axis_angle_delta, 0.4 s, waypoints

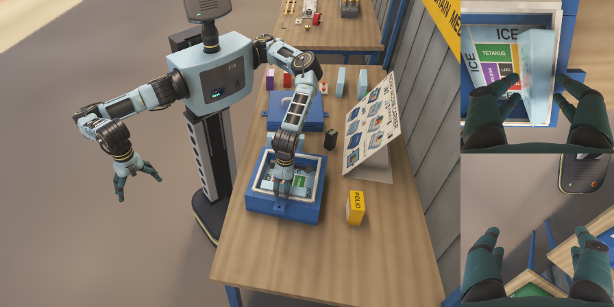R 306 -467 262, 0 0 -100, 0 100 0, 112, tips 19 -66 131, 19 66 131, -19 66 131, -19 -66 131. L 515 -29 128, 0 0 -100, 62 -78 0, 55, tips 19 35 131, 19 -35 131, -19 -36 131, -19 35 131. Base. Camera 1034 -498 991, -63 33 -70, 54 83 -10

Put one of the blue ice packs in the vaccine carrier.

right position: 0.0 0.0 0.0; rotation: -0.73 -0.68 -0.03 0.1
left position: -1.9 2.4 -0.2; gripper: 5.4; thumb: 0.0 0.0 0.0; middle: 0.0 0.0 0.0; ring: 0.0 0.0 0.0
base: 0.0 0.0 0.0
